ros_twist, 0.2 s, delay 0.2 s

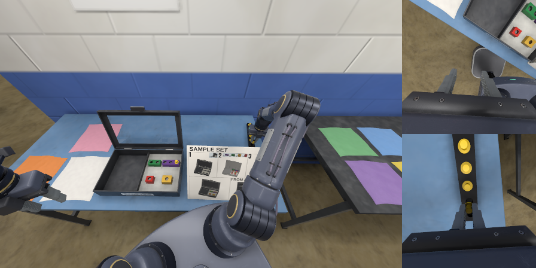R 398 -566 63, 0 0 -100, -55 -83 0, 12. L 316 321 332, 0 0 -100, 1 -100 0, 50. Base. Head -24 49. Camera 43 -33 748, 60 -27 -75, -41 -91 0

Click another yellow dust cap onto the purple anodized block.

right_twist: {linear: {x: 0.024, y: 0.050, z: 0.160}, angular: {x: 0.00, y: 0.00, z: 0.05}}
right_gripper: {position: 0.000}
left_twist: {linear: {x: 0.000, y: 0.000, z: 0.000}, angular: {x: 0.00, y: 0.00, z: 0.00}}
left_gripper: {position: 0.050}
cmd_vel: {linear: {x: 0.000, y: 0.000}, angular: {z: 0.00}}
head: {pan: 0.00, tilt: 0.00}
